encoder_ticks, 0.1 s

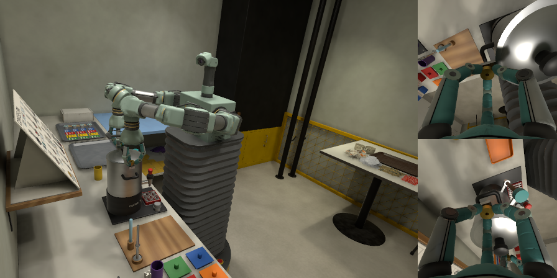R joints 96 27 -83 105 -124 122 93, 465 -93 1063, -1 0 -100, -55 83 0, 20, tips 0 -18 145, 15 9 145, -16 9 145. L joints 106 27 -99 99 -109 105 -47, 490 105 1062, -1 0 -100, 8 -100 0, 21, tips 0 19 146, 16 -9 146, -15 -9 146. Torso joints 396. Base. Camera 909 1035 1573, -63 -69 -35, -77 63 12
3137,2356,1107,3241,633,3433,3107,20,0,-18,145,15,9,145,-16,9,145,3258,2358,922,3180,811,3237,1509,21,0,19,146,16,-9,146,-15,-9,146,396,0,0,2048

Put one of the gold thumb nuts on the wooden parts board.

3177,2356,1052,3239,693,3369,2733,5,0,-10,141,4,2,139,-3,2,138,3234,2362,956,3178,778,3271,1899,5,0,7,140,1,0,138,-1,-1,138,396,0,0,2048
